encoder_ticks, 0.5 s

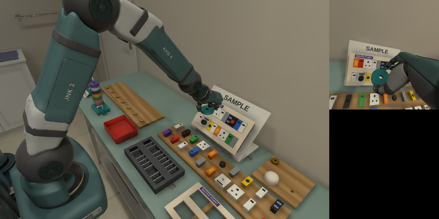R joints 4 24 114 -2 35, 642 -11 241, 21 33 -92, 86 -52 1, 35, tips 15 13 124, 15 81 125, 7 45 63. Torso joints 691. Base. Camera 71 -412 718, 52 63 -58, 76 -65 -1
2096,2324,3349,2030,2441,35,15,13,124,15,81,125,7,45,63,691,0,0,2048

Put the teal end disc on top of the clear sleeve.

1954,2257,3418,2036,2447,20,15,21,123,16,73,125,7,45,63,691,0,0,2048
